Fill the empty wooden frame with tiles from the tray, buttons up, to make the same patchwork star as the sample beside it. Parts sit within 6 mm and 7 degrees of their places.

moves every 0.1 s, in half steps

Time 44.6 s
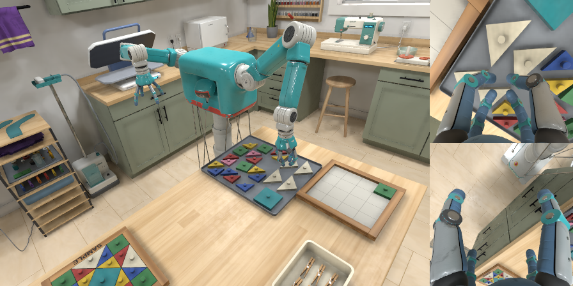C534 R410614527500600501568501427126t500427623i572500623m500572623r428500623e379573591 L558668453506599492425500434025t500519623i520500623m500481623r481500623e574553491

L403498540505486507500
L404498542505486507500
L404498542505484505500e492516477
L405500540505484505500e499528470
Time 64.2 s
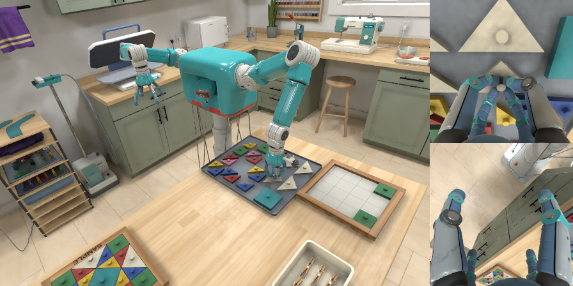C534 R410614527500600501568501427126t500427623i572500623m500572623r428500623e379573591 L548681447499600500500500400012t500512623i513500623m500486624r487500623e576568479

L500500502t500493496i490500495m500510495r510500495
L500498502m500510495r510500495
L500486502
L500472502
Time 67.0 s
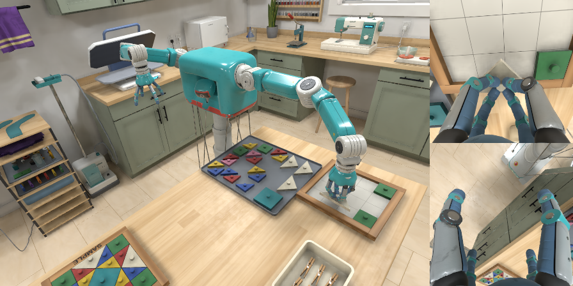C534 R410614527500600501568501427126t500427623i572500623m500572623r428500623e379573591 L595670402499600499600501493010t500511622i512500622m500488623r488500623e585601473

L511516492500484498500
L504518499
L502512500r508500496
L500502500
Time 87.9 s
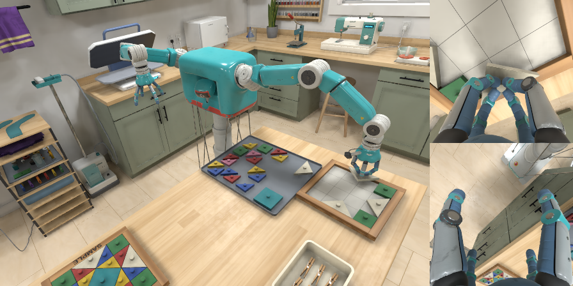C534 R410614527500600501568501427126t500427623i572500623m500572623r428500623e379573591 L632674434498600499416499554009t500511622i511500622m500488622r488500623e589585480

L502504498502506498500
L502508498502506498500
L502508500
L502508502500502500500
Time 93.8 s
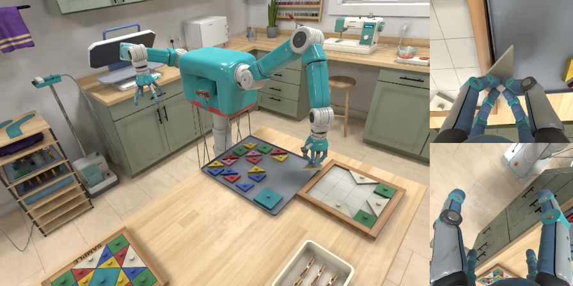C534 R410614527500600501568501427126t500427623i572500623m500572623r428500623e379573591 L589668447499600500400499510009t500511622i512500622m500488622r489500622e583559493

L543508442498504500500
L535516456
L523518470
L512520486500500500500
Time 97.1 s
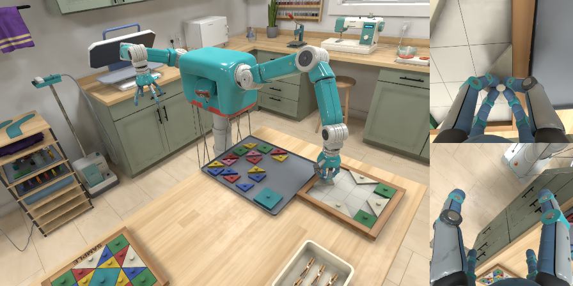C534 R410614527500600501568501427126t500427623i572500623m500572623r428500623e379573591 L597678436500600502400499510013t500513623i513500623m500486623r487500623e587573484

L498468500t500505500i506500500m500495500r495500500
L480464503500494500500t500505500
L461462506500488500500t500504501r496500501
L439466510500484500500
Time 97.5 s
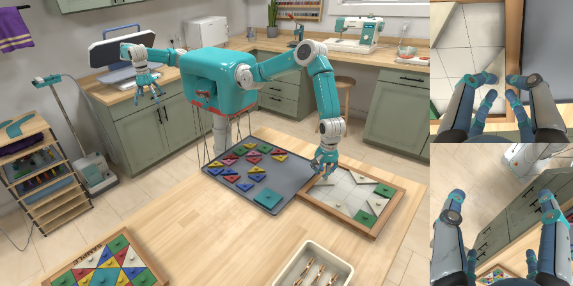C534 R410614527500600501568501427126t500427623i572500623m500572623r428500623e379573591 L592671437500600502400499506023t500518623i519500623m500482623r482500623e585567487

L421474513500482500500m500499500
L409484515498482500500m500499500
L403492516498482502500
L401496516500480502500
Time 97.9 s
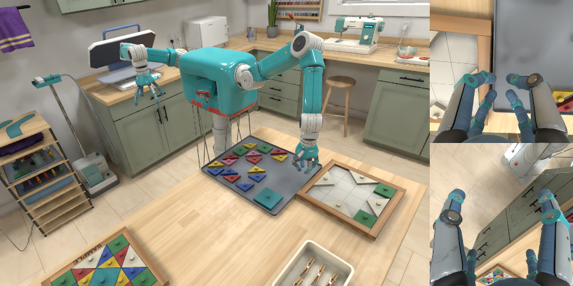C534 R410614527500600501568501427126t500427623i572500623m500572623r428500623e379573591 L573668440499600501400500492025t500519623i519500623m500481623r481500623e582562488

L401498514500480500500
L401498514500480500500
L401498516500480502500
L401498516498480502500
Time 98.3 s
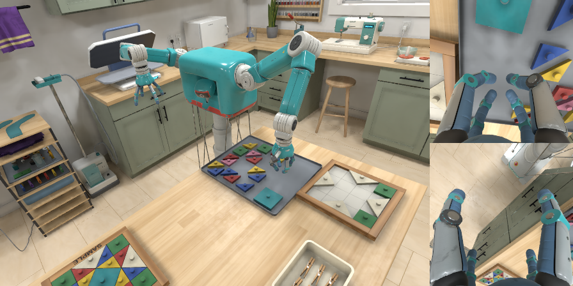C534 R410614527500600501568501427126t500427623i572500623m500572623r428500623e379573591 L551668443500600502403500478025t500519623i519500623m500481623r481500623e579562485

L401498516498480502500
L401498516500480502500
L401500516500482500500
L413500512500482500500
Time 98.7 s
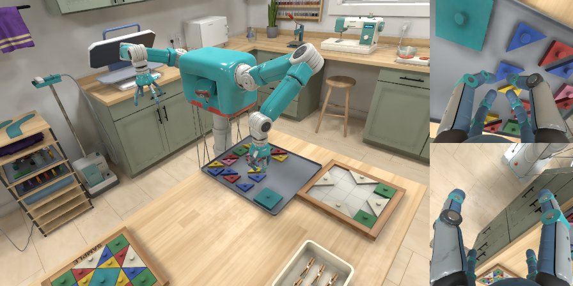C534 R410614527500600501568501427126t500427623i572500623m500572623r428500623e379573591 L529668447500600501406501465025t500519623i519500623m500480623r481500623e582576478

L425498510498482502500
L427498510498484502500
L419502513500484500500
L419506513500484500500
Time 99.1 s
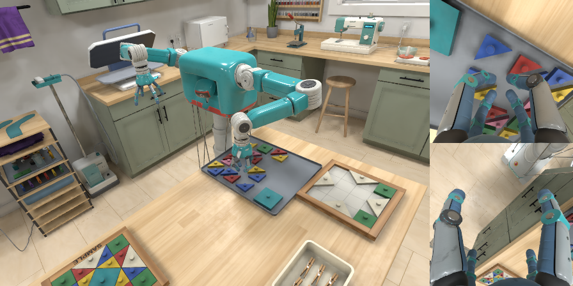C534 R410614527500600501568501427126t500427623i572500623m500572623r428500623e379573591 L512668449499600500412500453025t500519623i519500623m500480623r481500623e581605470

L437510512500484500500
L459510509500488500500
L481504505
hold
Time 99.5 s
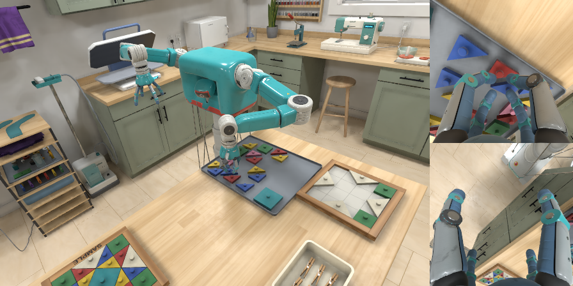C534 R410614527500600501568501427126t500427623i572500623m500572623r428500623e379573591 L502670451499600500416500445025t500519623i519500623m500480623r481500623e573615466

hold
L502498502500500500500
hold
L502504502
L507520503
L509534503500500498500
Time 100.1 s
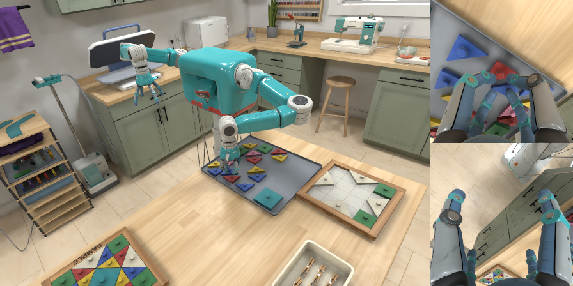C534 R410614527500600501568501427126t500427623i572500623m500572623r428500623e379573591 L503673451500600500416500445025t500519623i519500623m500480623r481500623e574616466

L507536503
L502530502t500495500i496500500m500505500r504500500
L502522502
L500512502t500495500r505500500
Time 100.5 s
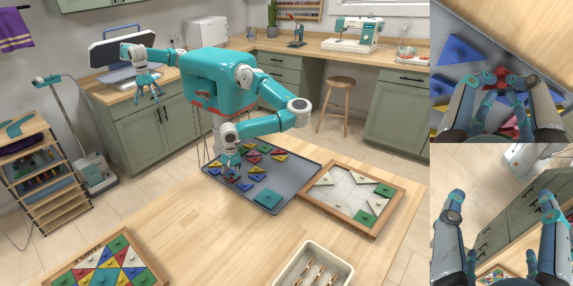C534 R410614527500600501568501427126t500427623i572500623m500572623r428500623e379573591 L504680451501600500416501445019t500516623i517500623m500483623r483500623e573620467

L500506500t500495500i496500500m500505500r505500500
Li496500500m500505500r505500500
Li496500500
L502496502t500498499i499500499m500502499r502500499
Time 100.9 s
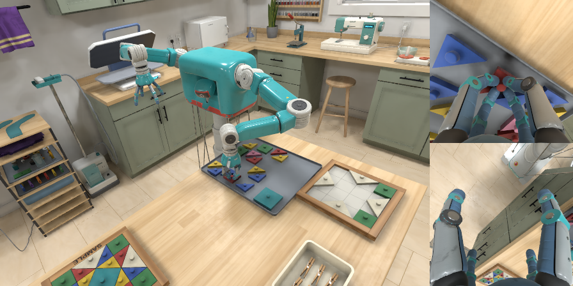C534 R410614527500600501568501427126t500427623i572500623m500572623r428500623e379573591 L503681451500600500416500445012t500512624i513500623m500487624r487500624e573620467

L502486502t500495497i495500497m500507496r507500496
L502472500t500491495i490500494m500512493r512500493
L500456500t500491495i489500494m500513493r512500493
L506452499500496500500i490500495
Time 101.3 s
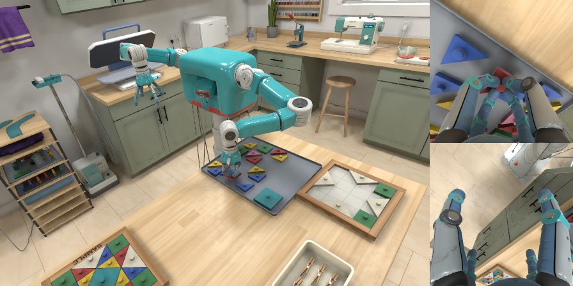C534 R410614527500600501568501427126t500427623i572500623m500572623r428500623e379573591 L503676451500600500416500445010t500511623i512500622m500488622r489500622e574617467

L523456490498486500500r511500494
L543464481498476500500
L562472472498470498500
L577480463498466498500
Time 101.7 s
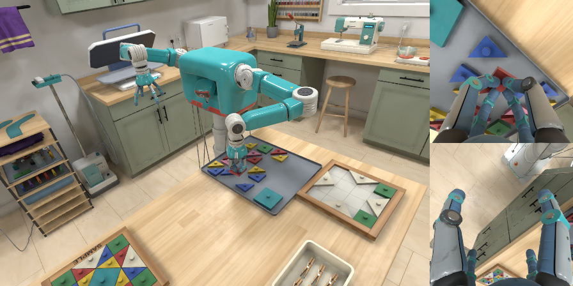C534 R410614527500600501568501427126t500427623i572500623m500572623r428500623e379573591 L512668447501600498426500433009t500511623i512500622m500488622r489500622e580607470

L586488458496464501500
L590492457496466501500
L593494459498466498500
L591496459498466498500e461370523
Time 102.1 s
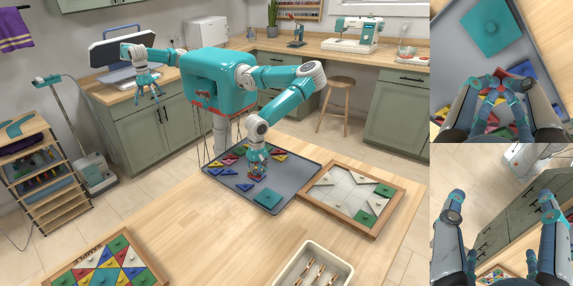C534 R410614527500600501568501427126t500427623i572500623m500572623r428500623e379573591 L531667437502600497447498415009t500511623i512500622m500488622r489500622e584583477

L588494457494464499500e462406518
L590494455494464499500e480450513
L592496457496464501500
L593498459496466501500
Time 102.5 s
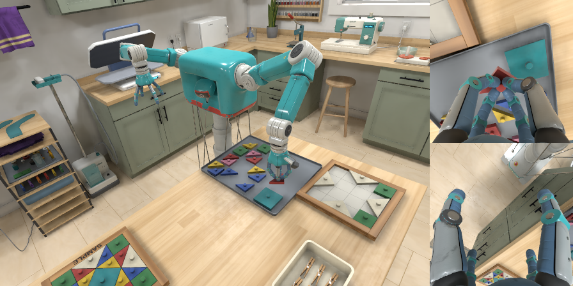C534 R410614527500600501568501427126t500427623i572500623m500572623r428500623e379573591 L550666427503600494472495404009t500511623i512500622m500488622r489500622e578569480

L590496457494466501500
L590496457496464501500
L591496459496464501500
L591496459496466501500
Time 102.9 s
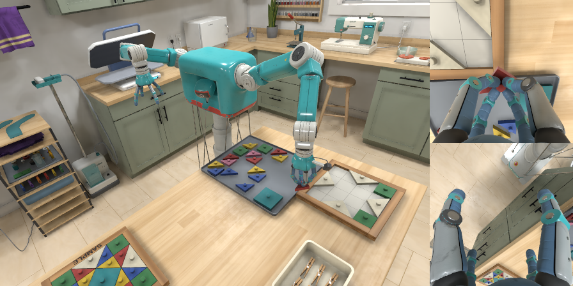C534 R410614527500600501568501427126t500427623i572500623m500572623r428500623e379573591 L570666417503600491499492400009t500511623i512500622m500488622r489500622e580571480

L589498459496466501500i491500496
L589498459494466501500
L589498459494464501500
L586500458494464501500
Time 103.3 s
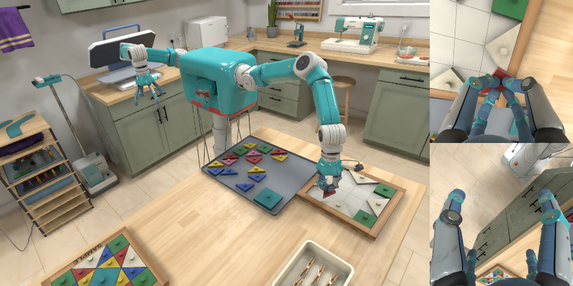C534 R410614527500600501568501427126t500427623i572500623m500572623r428500623e379573591 L590665408504599489525488404009t500511623i512500622m500488622r489500622e584580478

L580506459494466501500
L571512466494468501500
L553516475496470501500
L536518484496476501500
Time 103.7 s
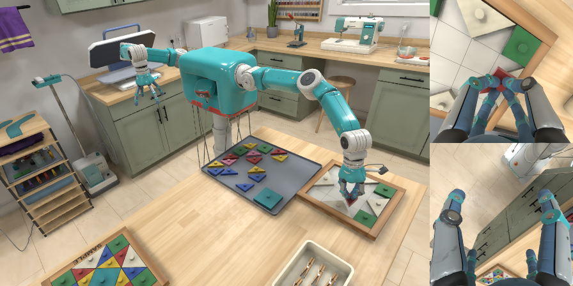C534 R410614527500600501568501427126t500427623i572500623m500572623r428500623e379573591 L605668400506599487548486414009t500511623i512500622m500488622r489500622e587596475

L517522493
L506520497
hold
hold
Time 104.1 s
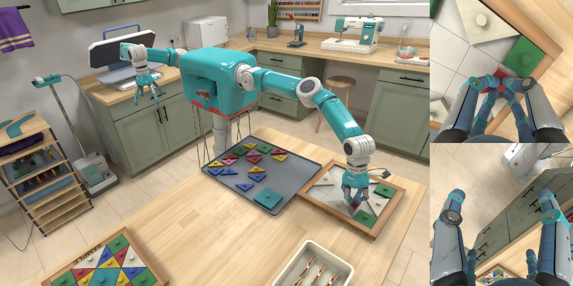C534 R410614527500600501568501427126t500427623i572500623m500572623r428500623e379573591 L607673399506599486553485416009t500511623i512500622m500488622r489500622e586602474

hold
L500498502
Lt500493496i494501497m501510494r508501496
L496502499500498502500t500495497i496501498m501508496r506501497
L495504497t500496498i498501499m501506497r504501498
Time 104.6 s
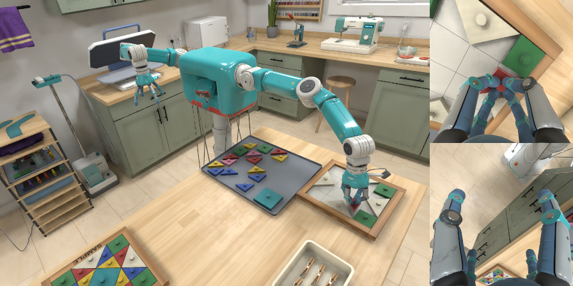C534 R410614527500600501568501427126t500427623i572500623m500572623r428500623e379573591 L607673399506599486553485417010t500511623i512500622m500488622r489500622e586602474

L497506496500498500500i499501499m501505497r503501498
L500508500t500497499i499501500m501504498r502501499
L500508502m501504498r502501499
L500508500i499501500m501504499r502501500
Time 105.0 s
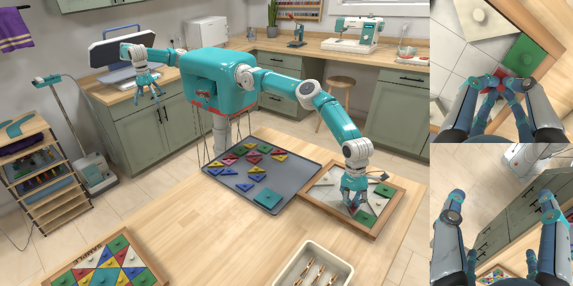C534 R410614527500600501568501427126t500427623i572500623m500572623r428500623e379573591 L606675398506599487554485417011t500512623i513500622m500488622r488500622e585604473

L500506498i499501499m501503498r502501499
L497508496m501503498r502501499
L499506496m501503498r502501499
L500504498m501503499r501501500
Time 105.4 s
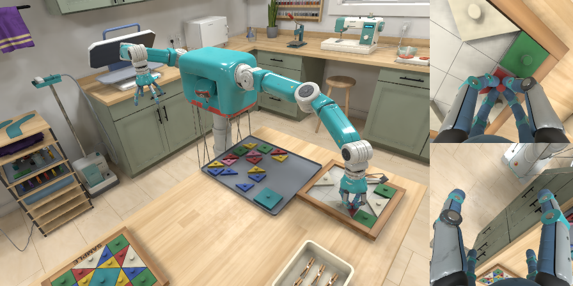C534 R410614527500600501568501427126t500427623i572500623m500572623r428500623e379573591 L606677397506599487554485417011t500512623i513500622m500487622r488500623e584607472

L500506500t500498499m501503499r501501500
L502504498m501503499r502501500
L504502497i499500500m501503499r502501499
L502502498m501503499r502501499
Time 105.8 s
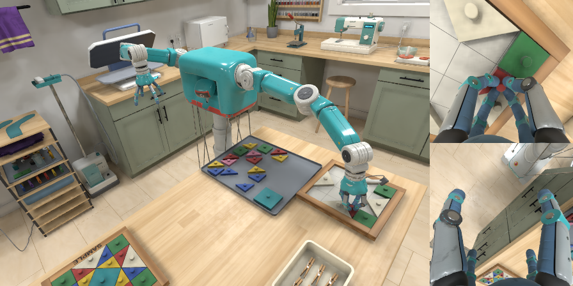C534 R410614527500600501568501427126t500427623i572500623m500572623r428500623e379573591 L606678397506599487554485417011t500512623i513500622m500487622r487500623e583609472

L502504500m501503499r502501499
L500508500
L500508500
L500498500m501501500r501501499
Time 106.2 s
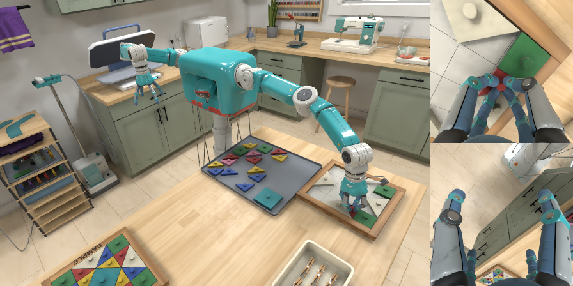C534 R410614527500600501568501427126t500427623i572500623m500572623r428500623e379573591 L606679397506599486554485417011t500513623i513500622m500488622r488500623e582610471

Lm501501500r501501499
Li499501500m501501500r501501499
Lt500496498m501501500r502501499
Li499501499m501501500r502501499
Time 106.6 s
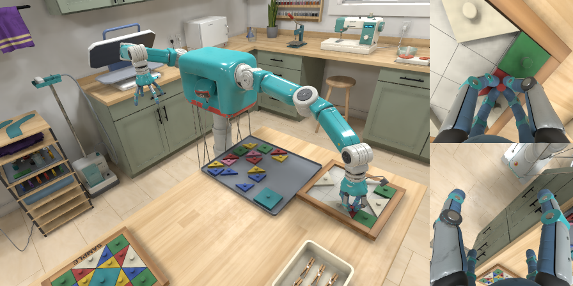C534 R410614527500600501568501427126t500427623i572500623m500572623r428500623e379573591 L606679397506599487554486417011t500513623i513500623m500488622r487500623e582610471

Li499501499m501500500r502501499
Lt500498498i499501499m501500500r501501499
Lt500499500i499500500r501500500
Lt500501500i501500500r499500500
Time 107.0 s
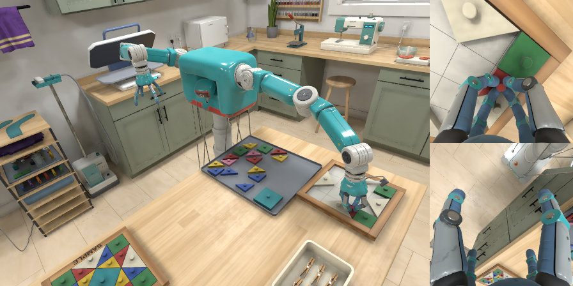C534 R410614527500600501568501427126t500427623i572500623m500572623r428500623e379573591 L606679397506599487554486417011t500513623i513500622m500488622r487500622e582610471

Lt500502500i502500500m500498500r498500500
Lt500503500i504500500m500496500r496500500
Lt500504500i505500500m500495500r495500500
Lt500505500i504500501m500493501r495500500
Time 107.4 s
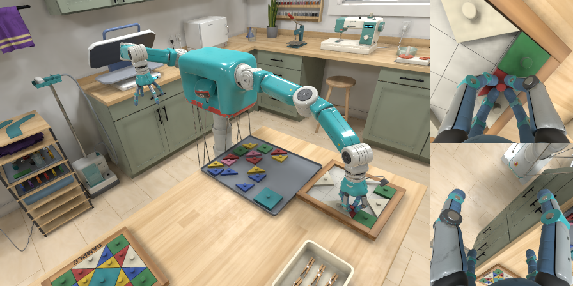C534 R410614527500600501568501427126t500427623i572500623m500572623r428500623e379573591 L606679397506599487554486417016t500516623i517500622m500486621r484500623e582610471

Li503500501m500492502
Lm500491503r498500501
Lm500492503
Lm500492502
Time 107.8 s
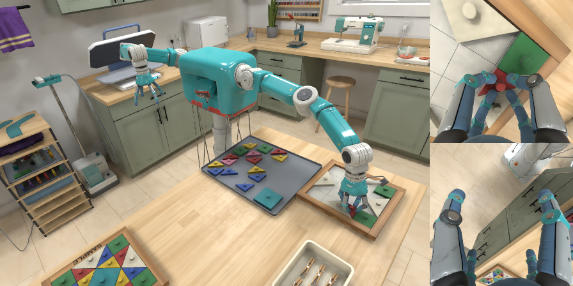C534 R410614527500600501568501427126t500427623i572500623m500572623r428500623e379573591 L606679396506599486554485417025t500519623i519500623m500481622r481500623e582610471

Lm500492502
L500498502m500492502
L502496502
L502492502
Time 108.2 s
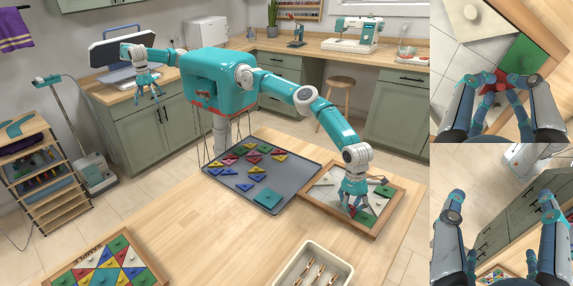C534 R410614527500600501568501427126t500427623i572500623m500572623r428500623e379573591 L606678397506599487554486417030t500519623i519500623m500476623r481500623e582609471

L500482502m500496502
L498470502m500501501
L485462510m500505500
L469458523502500502500m500507499
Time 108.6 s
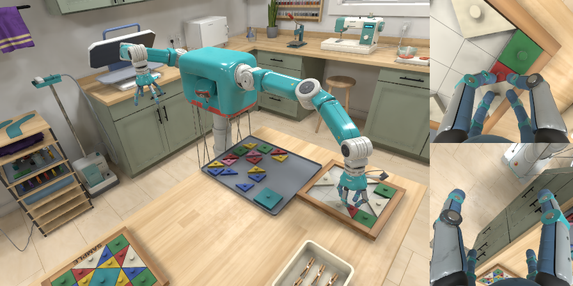C534 R410614527500600501568501427126t500427623i572500623m500572623r428500623e379573591 L604672398506599487554486417030t500520623i519500623m500476624r481500623e585603473

L448464539
L429474550503500504500m500503499
L417484560505500503500
L411492563505500503500
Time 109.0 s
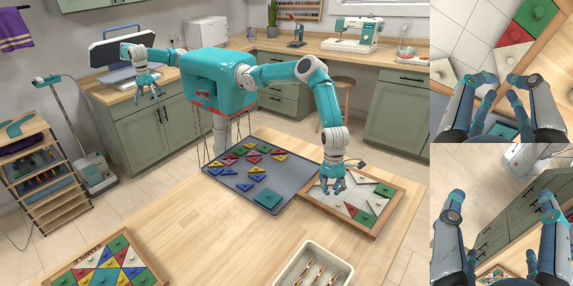C534 R410614527500600501568501427126t500427623i572500623m500572623r428500623e379573591 L587667409505599489554488417026t500520623i519500623m500480623r481500623e585581478

L411496565505500503500
L411498565507500503500
L409498563507500505500
L409498562
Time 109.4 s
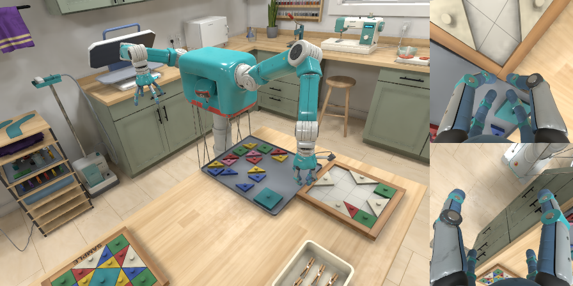C534 R410614527500600501568501427126t500427623i572500623m500572623r428500623e379573591 L567667423503600493555492417026t500520623i519500623m500480623r481500623e578568480

L411498563505502503500
L411498563505502503500
L411498561505500503500
L411498561505500503500
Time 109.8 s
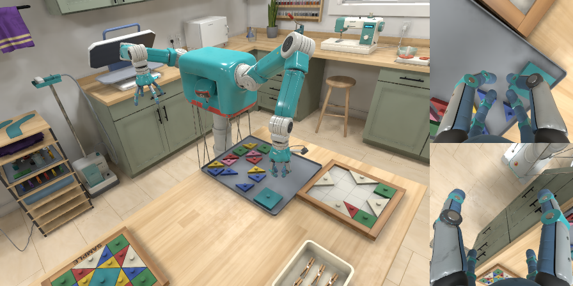C534 R410614527500600501568501427126t500427623i572500623m500572623r428500623e379573591 L548668437502600496554496416026t500520623i519500623m500480623r481500623e571560481

L416500558505500503500
L424504553505500503500
L440510544505500503500
L456512531e488508488
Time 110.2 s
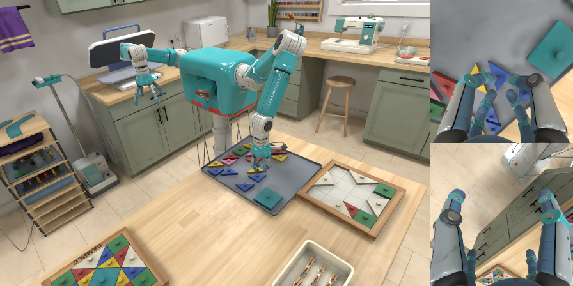C534 R410614527500600501568501427126t500427623i572500623m500572623r428500623e379573591 L532670448501600499554499416026t500520623i519500623m500480623r481500623e563558479

L479508518502500502500e501512492
L495502507
hold
L500496500
hold
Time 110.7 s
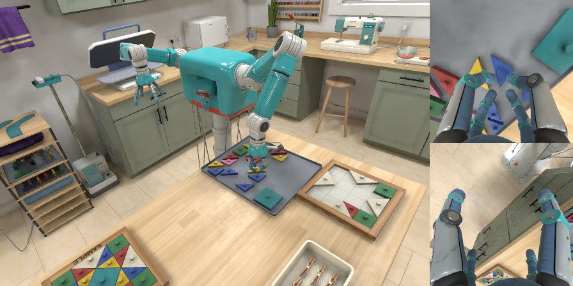C534 R410614527500600501568501427126t500427623i572500623m500572623r428500623e379573591 L530671450500600500554500416026t500520623i519500623m500480623r481500623e563559478

hold
hold
L504496499
hold
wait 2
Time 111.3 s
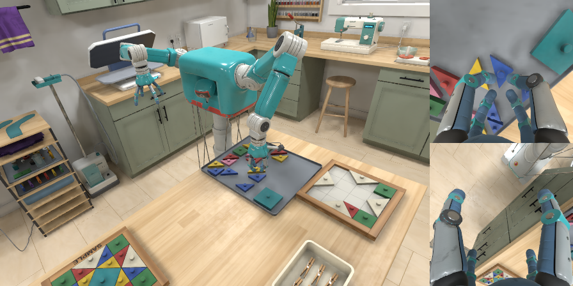C534 R410614527500600501568501427126t500427623i572500623m500572623r428500623e379573591 L531670449500600500554500416026t500520623i519500623m500480623r481500623e564559479

L500516502
L501534504
L500538502
L500532500t500496500i496500500m500505500r505500500
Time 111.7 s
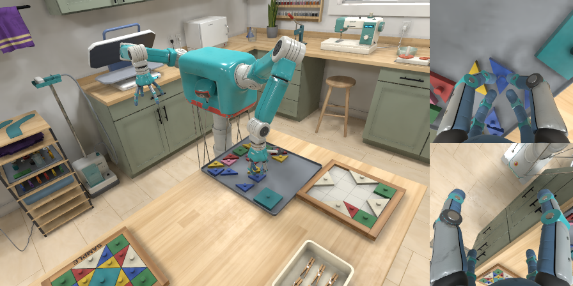C534 R410614527500600501568501427126t500427623i572500623m500572623r428500623e379573591 L530677450500600500554500416026t500520623i519500623m500480623r481500623e561563475

L500524502t500495500i495500500r506500500
L500516502t500495500i495500500m500505500
Lt500495500i495500500m500506500r506500500
L502502502t500498499i498500499m500503499r503500499
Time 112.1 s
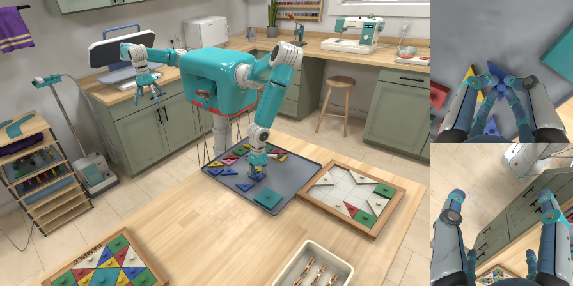C534 R410614527500600501568501427126t500427623i572500623m500572623r428500623e379573591 L530681450500600500554500416015t500514623i514500623m500485624r486500624e559565473

Lt500495497i492500496m500508496r509500496
L502496502t500492496i488500494m500512494r513500493
L502486500t500494497i491500496m500509496r510500495
L500474500t500495498
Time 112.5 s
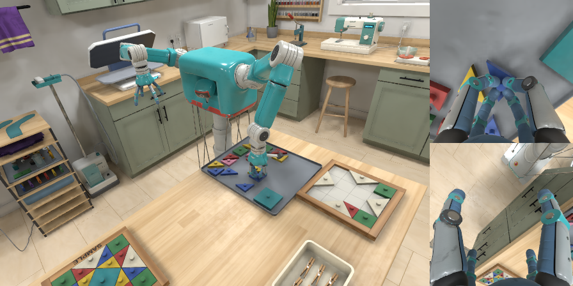C534 R410614527500600501568501427126t500427623i572500623m500572623r428500623e379573591 L530680449500600500554500416010t500512622i512500622m500488623r489500623e560565474

L500462502
L504454501
L522456496
L543462491
